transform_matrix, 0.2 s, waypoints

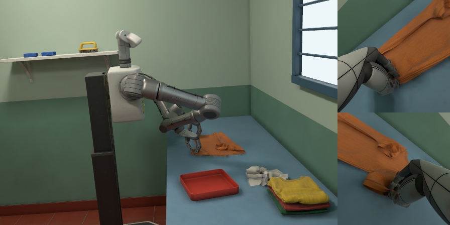R 403 5 816, 5 -2 -100, 95 -30 5, 0, tips 18 46 132, 24 61 134, 6 61 134, -11 59 132. L 477 294 815, 6 0 -100, -100 6 -6, 0, tips 18 -45 132, 24 -60 134, 7 -62 134, -11 -58 131. Base. Camera 42 -1830 1482, 12 97 -22, 99 -14 -7
right matrix: 0.303 0.952 0.049 0.403 0.953 -0.303 -0.018 0.005 -0.002 0.052 -0.999 0.816; gripper: 0.000; thumb: 0.018 0.046 0.132; index: 0.024 0.061 0.134; middle: 0.006 0.061 0.134; ring: -0.011 0.059 0.132
left matrix: -0.064 -0.996 0.057 0.477 -0.998 0.064 -0.002 0.294 -0.002 -0.057 -0.998 0.815; gripper: 0.000; thumb: 0.018 -0.045 0.132; index: 0.024 -0.060 0.134; middle: 0.007 -0.062 0.134; ring: -0.011 -0.058 0.131
base: 0.000 0.000 0.000

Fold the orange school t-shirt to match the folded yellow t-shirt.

right matrix: 0.303 0.952 0.047 0.403 0.953 -0.302 -0.019 0.005 -0.003 0.051 -0.999 0.814; gripper: 0.001; thumb: 0.018 0.056 0.128; index: 0.023 0.053 0.132; middle: 0.006 0.060 0.134; ring: -0.011 0.058 0.132
left matrix: -0.064 -0.996 0.055 0.477 -0.998 0.064 -0.001 0.295 -0.002 -0.055 -0.999 0.814; thumb: 0.018 -0.054 0.129; index: 0.024 -0.053 0.132; middle: 0.007 -0.059 0.133
